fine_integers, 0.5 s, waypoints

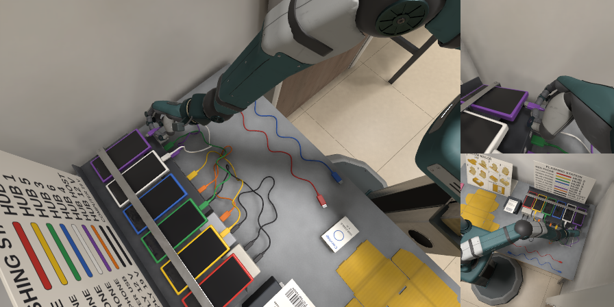R 587 519 111, 3 71 -70, 100 -2 2, 1, tips 18 35 106, 19 58 108, 7 45 63. Base. Camera 231 500 719, 27 -16 -95, -64 -76 -5
58654,51859,11086,-17761,-17530,-7578,115,1840,3536,10630,1912,5768,10797,678,4535,6260,0,0,0

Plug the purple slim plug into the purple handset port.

58908,52339,10613,-17737,-17825,-7446,0,1943,4436,10175,2033,4952,10304,680,4532,6270,-1,0,-1
